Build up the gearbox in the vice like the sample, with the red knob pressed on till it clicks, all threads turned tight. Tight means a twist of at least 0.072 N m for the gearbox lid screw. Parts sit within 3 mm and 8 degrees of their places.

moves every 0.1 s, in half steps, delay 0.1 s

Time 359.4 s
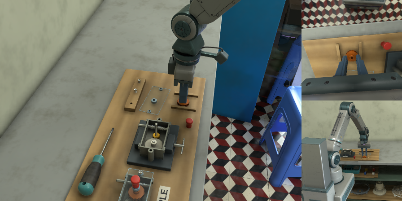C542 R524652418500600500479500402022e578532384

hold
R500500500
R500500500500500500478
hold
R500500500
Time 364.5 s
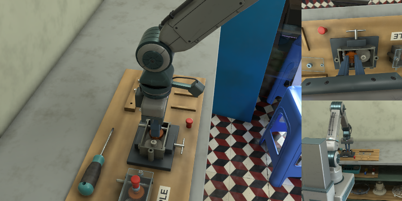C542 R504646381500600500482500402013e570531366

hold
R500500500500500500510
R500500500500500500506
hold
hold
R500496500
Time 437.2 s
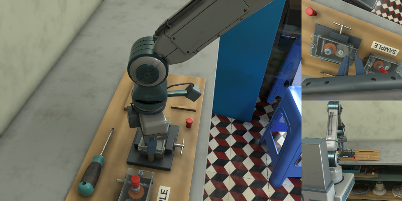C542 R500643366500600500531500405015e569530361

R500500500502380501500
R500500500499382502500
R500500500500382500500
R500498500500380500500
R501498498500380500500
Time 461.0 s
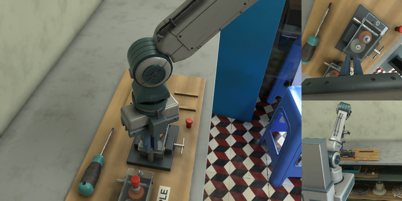C542 R500643366500600500594500534007e571534378

R498502499500620500500
R498502499501620498500
R498502499501618498500
R498502499500618500500
R498502499500620500500
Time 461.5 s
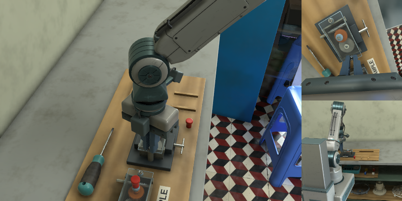C542 R500643366500600500577500436007e570532368

R498502499500620500500
R498502499500620500500
R498502499500620500500
R498502499500620500500
R498502499500620500500
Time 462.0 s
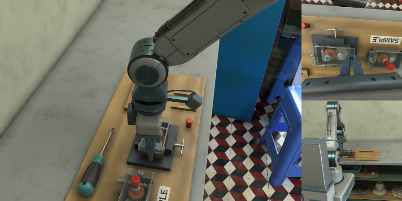C542 R500643366500600500483500401007e569530358

R498502499500620500500
R498502499498620499500
R498502499498618499500
R498502499500618500500
R498502499501620498500
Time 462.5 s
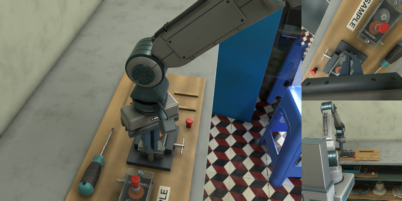C542 R500643366500600500406500465007e567531349

R498502499500620500500
R498502499500620500500
R500502500500620500500
R500502500500620500500
R500502500500594500510
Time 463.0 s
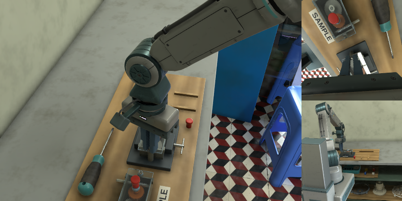C542 R500643366500600500423500563007e566533340

R500502500500550500508
hold
hold
R500500500500474500500
R500500500500430500500
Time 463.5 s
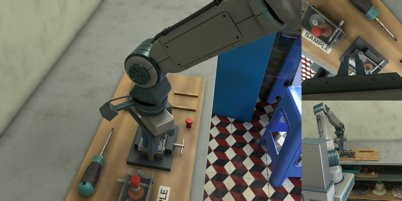C542 R500643366500600500446500584015e565534335

R499498502500396500500
R502498501500382500500
R500496500500380500500
R500498500500380500500
R500500500500380500500
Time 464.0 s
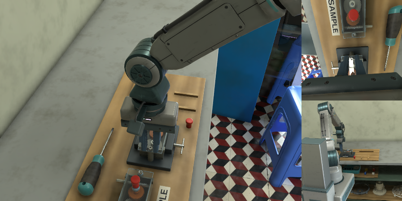C542 R500643366500600500400500509015e567532343

R500500500499380502500
R500498500499380502500
R502498501500380500500
R500500500500380500500
R500500500500380500500
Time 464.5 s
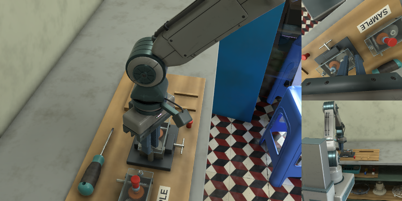C542 R500643366500600500442500418015e568530353

R502500501500380500500
R502500501499380502500
R500500500499380502500
R500500500500380500500
R500500500502380501500
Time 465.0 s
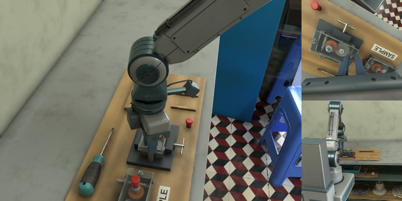C542 R500643366500600500542500409015e569531362

R500500500499380502500
R500500500499380502500
R500500500500380500500
R500500500502380501500
R502500501500382500500e505508531
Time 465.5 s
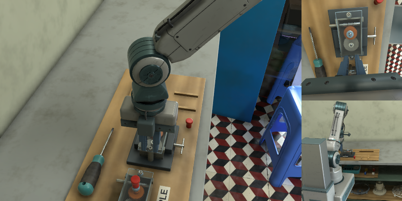C542 R500643366500600500600500491015e570532372

R502498501499382502500
R500500500499380502500
R500500500499380502500
R500502500500380500500
R500500500502380501500
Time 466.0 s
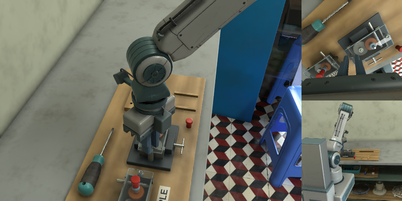C542 R500643366500600500558500581015e571535381

R500502500502380501500
R500502500499406502500
R500502500498450499500
R500500500500484500500
hold
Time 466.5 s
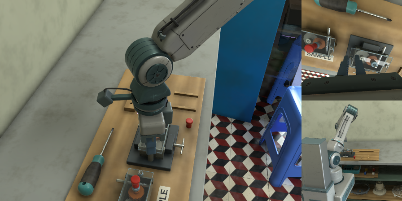C542 R500643366500600500487500599015e572540389

hold
R502500501500502500485
hold
hold
hold
R502500501500508500500
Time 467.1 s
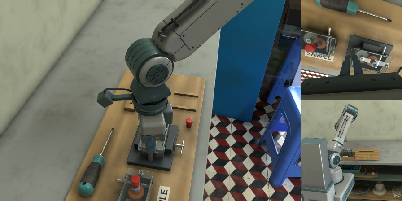C542 R500643366500600500487500599007e572540389

R500500500498544499500
R500500500498586499500
R500500500500610500500
R500500500501614498500
R500500500501614498500
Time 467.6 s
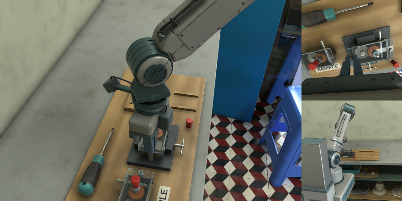C542 R500643366500600500545500590007e571537384

R500500500501614498500
R500500500500614500500
R500500500500614500500
R500500500500616500500
R500500500501616498500
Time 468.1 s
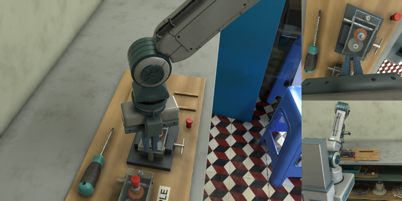C542 R500643366500600500599500511007e571533375

R498500499500614500500
R498500499500614500500
R498500499500614500500
R498500499498614499500
R498500499498614499500
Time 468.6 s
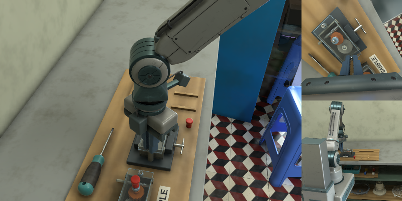C542 R500643366500600500563500422007e570531365

R498500499500616500500
R498500499500616500500
R498500499500614500500
R498500499500614500500
R498500499500614500500
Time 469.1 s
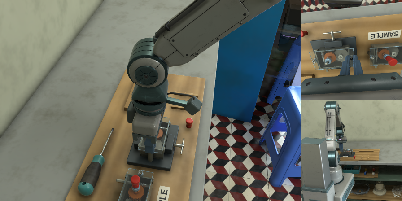C542 R500643366500600500469500405007e569530356

R498500499500616500500
R498502499498614499500
R498502499498614499500
R498502499500614500500
R498502499500616500500
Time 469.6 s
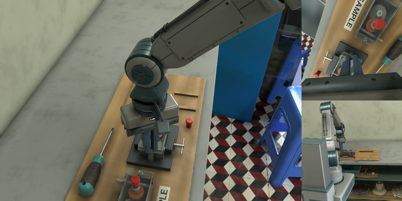C542 R500643366500600500403500475007e567531347

R498502499500614500500
R498502499500614500500
R498502499500608500510
R500502500500572500508
R502500501500522500500
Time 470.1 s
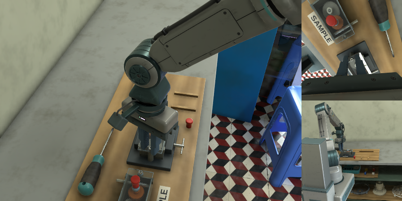C542 R500643366500600500424500565017e566533338

R502498501500460500500
R502498501500412500500
R500498500500388500500
R500498500500382500500
R500498500500382500500
